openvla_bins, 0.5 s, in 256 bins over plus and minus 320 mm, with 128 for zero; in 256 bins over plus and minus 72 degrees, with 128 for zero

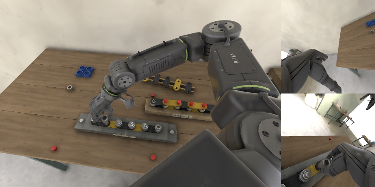R -136 92 504, 2 61 79, -92 32 -23, 12, tips 13 21 104, 13 55 105, 6 37 54, -8 35 49, -18 35 44. L -566 89 209, 0 63 78, 54 66 -52, 81, tips 13 10 103, 18 -89 104, 3 -90 105, -11 -90 102, -24 -88 86. Base. Head -33 51. Camera 522, 0 -62 -78

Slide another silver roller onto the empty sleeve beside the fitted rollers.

128 134 135 128 128 128 0 128 128 128 128 128 128 128 128 128 128 128 128 128 128 128 128 128 128 128 128 128 255 128 128 128 128 128 128 128 128 128 128 128 128 128 128 128 128 128 128 128 128
